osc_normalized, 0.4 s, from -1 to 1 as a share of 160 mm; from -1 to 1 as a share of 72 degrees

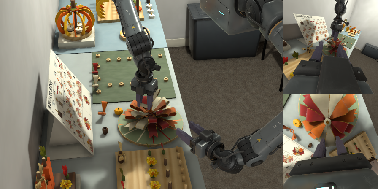R 370 4 142, 0 1 -100, -71 70 0, 34. L 317 284 221, 33 -95 -1, -95 -33 -1, 49. Base. Camera 838 1339 1255, -26 -76 -60, -94 34 -2

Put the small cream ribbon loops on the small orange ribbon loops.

[0.002, 0.003, -0.189, -0.003, -0.008, 0.006, 0.36, 0.000, 0.000, 0.000, 0.000, 0.000, 0.000, -0.04, 0.000, 0.000, 0.000]
